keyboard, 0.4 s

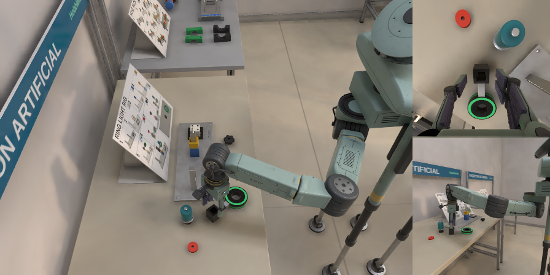R -19 1056 635, -6 100 -5, -63 0 78, 58. Camera 1979, -3 74 67, 100 4 0

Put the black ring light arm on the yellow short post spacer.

> a2 f30 s2
